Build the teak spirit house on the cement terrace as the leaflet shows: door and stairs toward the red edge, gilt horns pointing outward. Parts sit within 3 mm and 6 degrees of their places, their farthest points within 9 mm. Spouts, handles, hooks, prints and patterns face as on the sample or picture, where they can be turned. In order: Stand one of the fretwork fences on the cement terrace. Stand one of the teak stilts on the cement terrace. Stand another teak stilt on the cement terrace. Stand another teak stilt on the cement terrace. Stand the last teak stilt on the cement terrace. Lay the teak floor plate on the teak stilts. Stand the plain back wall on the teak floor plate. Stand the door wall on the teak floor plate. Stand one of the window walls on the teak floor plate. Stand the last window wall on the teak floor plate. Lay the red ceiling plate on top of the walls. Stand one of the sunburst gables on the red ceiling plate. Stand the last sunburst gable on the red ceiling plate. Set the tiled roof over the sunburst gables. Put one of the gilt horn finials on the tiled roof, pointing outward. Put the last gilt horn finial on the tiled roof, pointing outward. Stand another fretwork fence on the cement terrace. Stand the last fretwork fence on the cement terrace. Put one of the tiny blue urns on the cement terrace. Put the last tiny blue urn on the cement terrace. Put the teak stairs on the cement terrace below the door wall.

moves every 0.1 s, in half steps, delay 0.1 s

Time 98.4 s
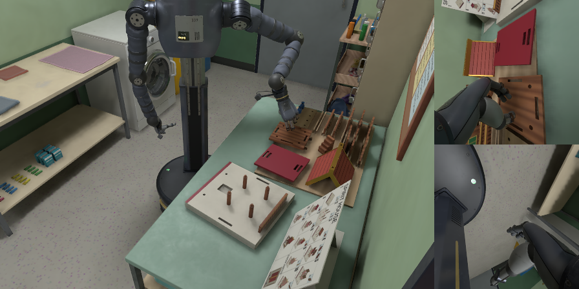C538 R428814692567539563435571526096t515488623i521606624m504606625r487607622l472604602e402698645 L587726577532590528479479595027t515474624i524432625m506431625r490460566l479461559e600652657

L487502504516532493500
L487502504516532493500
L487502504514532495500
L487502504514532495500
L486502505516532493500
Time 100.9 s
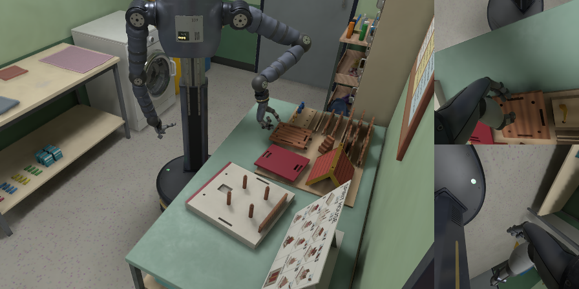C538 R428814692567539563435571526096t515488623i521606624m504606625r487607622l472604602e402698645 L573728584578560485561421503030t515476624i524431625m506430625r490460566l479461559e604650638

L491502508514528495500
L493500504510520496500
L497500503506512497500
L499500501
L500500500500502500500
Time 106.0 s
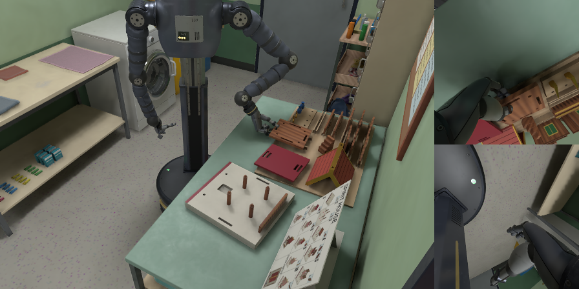C538 R428814692567539563435571526096t515488623i521606624m504606625r487607622l472604602e402698645 L575733583593515467514401495013t515459624i524432626m506430625r490460566l479461559e591671636

Lt502480490i498512496m500511496r500500497l500500497
L500498500t503475487i498514496m499513495r500500497l501500497
Lt503478489i498514496r500500497l501500497
Lr500500497
Lr500500497l500500498
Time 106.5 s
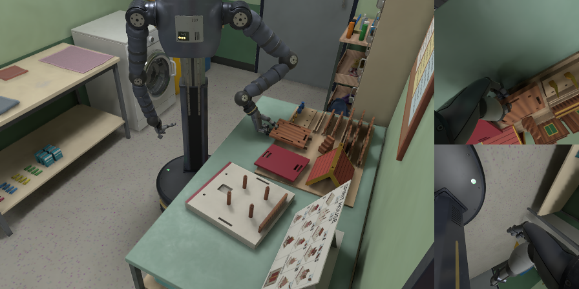C538 R428814692567539563435571526096t515488623i521606624m504606625r487607622l472604602e402698645 L575733583593515467514401495004t515454622i523436624m506434624r490460563l479461556e591671636

Lr500500497l500500498
L500500500l500499498
Lr500499497l500499498
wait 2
Lr499499499l500499499
hold
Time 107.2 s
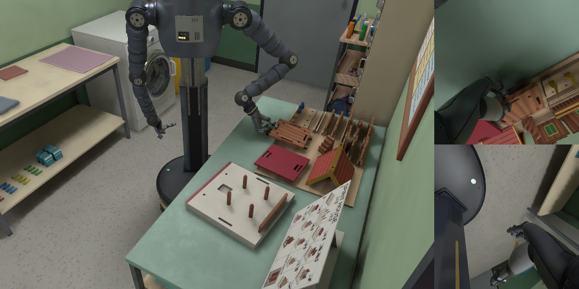C538 R428814692567539563435571526096t515488623i521606624m504606625r487607622l472604602e402698645 L575733583593515467514401495004t515454622i523436625m506435624r490459557l478459552e591671636

hold
Lm500510497r500499499l500499499
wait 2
L500498500
L500490500
L500478500
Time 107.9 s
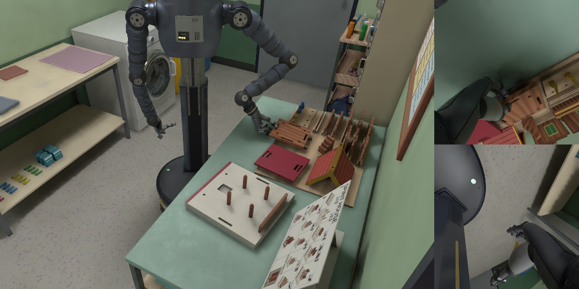C538 R428814692567539563435571526096t515488623i521606624m504606625r487607622l472604602e402698645 L575733583593515467514401495004t515454622i523436625m506435624r490458556l478458551e591671636

L500466500
L500460500
L500464500
L500474500
L501486499
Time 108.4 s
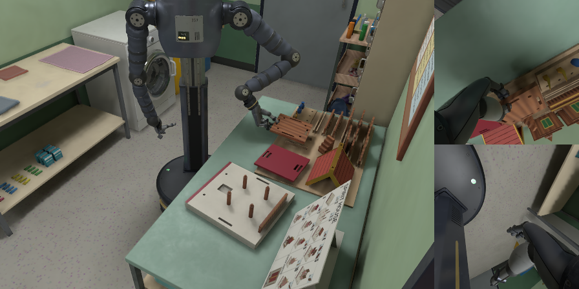C538 R428814692567539563435571526096t515488623i521606624m504606625r487607622l472604602e402698645 L575726583593516467515401495004t515454622i523436625m506435624r490458556l478458551e594668636

hold
hold
hold
L495496491499504499500
L492494480499512499500
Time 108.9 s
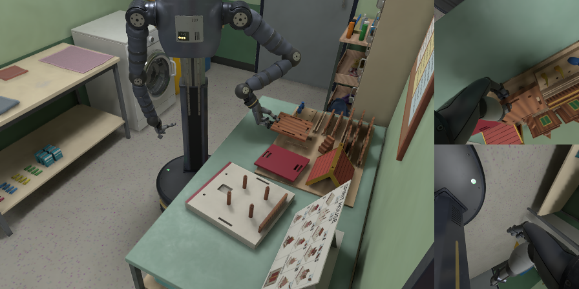C538 R428814692567539563435571526096t515488623i521606624m504606625r487607622l472604602e402698645 L576723583593515466514401495004t515454622i523436625m506435624r490458556l478458551e594667636

L487490463499522499500
L482486449499530499500
L478484439497534500500
L478482436497536500500
L479482434499538499500
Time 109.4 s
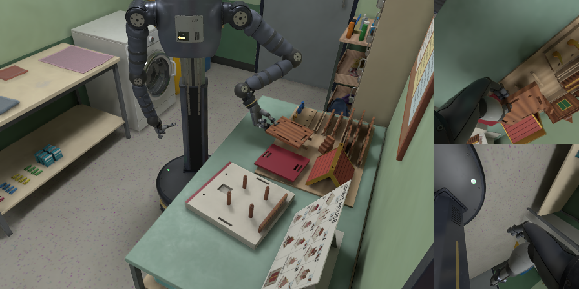C538 R428814692567539563435571526096t515488623i521606624m504606625r487607622l472604602e402698645 L571720571584514447513401493004t515454622i523436625m506435624r490458556l478458551e594666632

L479482432499538499500
L478482430499538499500
L478484430496538498500
L479486432496538498500
L479490432499536499500
